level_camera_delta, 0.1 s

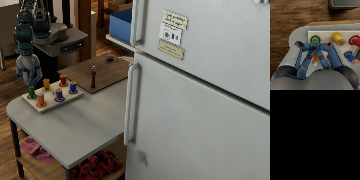R -461 888 1402, 0 100 0, 100 0 -2, 10, tips 0 -14 157, 14 0 157, 0 16 157, -13 0 157. Camera 988, 4 54 84, 100 -7 0

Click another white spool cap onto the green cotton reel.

R500495500500500500499t500501500i498500499m500499500r501500499
